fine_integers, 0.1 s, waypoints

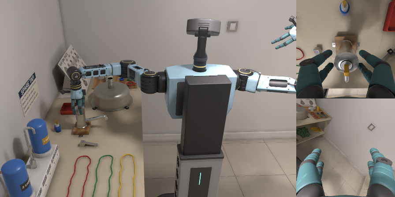R 264 -500 1353, 79 29 -53, 55 -72 42, 112, tips 19 -66 131, 19 66 131, -19 66 131, -19 -66 131. L 218 633 972, 0 0 -100, 100 -5 0, 62, tips 19 39 131, 19 -39 131, -19 -39 131, -19 39 131. Base. Camera -1166 326 1808, 87 -6 -49, -7 -100 0
26448,-49973,135261,24332,11307,14760,11170,1859,-6584,13116,1857,6568,13122,-1857,6568,13122,-1857,-6568,13122,21818,63266,97169,22748,21667,4,6230,1857,3939,13098,1857,-3912,13110,-1857,-3898,13105,-1857,3917,13128,0,0,0

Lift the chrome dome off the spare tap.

26408,-50041,135247,24326,11310,14766,11170,1859,-6583,13116,1857,6568,13122,-1857,6568,13122,-1857,-6567,13122,21816,63232,97220,22561,21867,8,5818,1857,3332,13097,1857,-3320,13108,-1857,-3302,13101,-1857,3320,13125,23,4,-1
